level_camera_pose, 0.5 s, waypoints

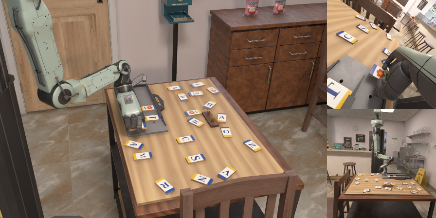R -103 898 1304, 9 100 1, 26 -1 -97, 19, tips 23 30 129, 23 81 130, 8 54 76, -14 51 68. Base. Camera 944, 1 52 85, 100 -1 0
R474724576509600501526499403019t500500500i500500500m500500500r500500500 B500500500

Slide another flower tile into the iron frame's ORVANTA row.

R474730578508600501526499404003t500505498i501493498r500499500
